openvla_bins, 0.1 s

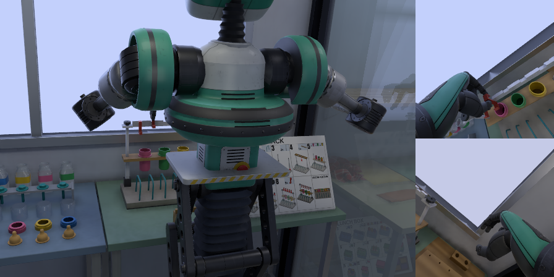R 191 -132 1650, -26 75 61, -42 -66 63, 38, tips 15 20 124, 24 73 126, 7 73 125, -9 40 66, -21 39 60. L -219 -88 1584, -6 95 31, 32 31 -89, 4, tips 15 -33 124, 16 -59 125, 6 -45 65, -10 -42 58, -22 -41 53. Base. Camera 724, 6 -95 -31

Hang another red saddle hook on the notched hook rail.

128 128 128 128 128 128 101 128 128 128 128 128 128 128 128 128 128 128 128 128 128 128 128 130 129 128 128 128 2 128 128 128 128 128 128 128 128 128 128 128 128 128 128 128 128 128 128
